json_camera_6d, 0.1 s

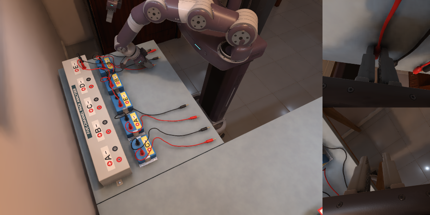R -284 -491 1162, -35 52 78, -3 -84 55, 25. L -65 -234 1166, 54 29 79, -35 -78 52, 12. Base. Camera 870, 0 -54 -84
{"right": {"position": [-0.284, -0.491, 1.162], "rotation": [-0.937, -0.168, -0.306, -0.028, -0.837, 0.546], "gripper": 0.025}, "left": {"position": [-0.065, -0.234, 1.166], "rotation": [-0.766, 0.558, 0.319, -0.351, -0.779, 0.519], "gripper": 0.012}, "base": [0.000, 0.000, 0.000]}

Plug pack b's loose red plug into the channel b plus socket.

{"right": {"position": [-0.284, -0.491, 1.162], "rotation": [-0.937, -0.168, -0.306, -0.028, -0.837, 0.546], "gripper": 0.025}, "left": {"position": [-0.065, -0.240, 1.155], "rotation": [-0.768, 0.558, 0.316, -0.359, -0.782, 0.509], "gripper": 0.000}, "base": [0.000, 0.000, 0.000]}
